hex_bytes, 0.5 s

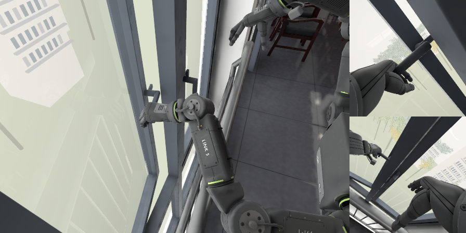R 218 340 608, 0 100 0, -93 0 36, 81, tips 13 -10 103, 18 89 104, 3 90 105, -11 90 102, -24 88 86. L -96 525 467, -40 90 17, 87 43 -22, 1, tips 13 -33 105, 18 -52 106, 4 -42 106, -10 -44 103, -23 -48 92. Camera 1957, -2 74 68, 100 2 0

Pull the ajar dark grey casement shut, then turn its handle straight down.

807809801800800800000800800800800800800800800800800800800800800800747AD06D36DA7B97E6FF484B64B6D37F690877880987C7AF80B8487DD8018387F5
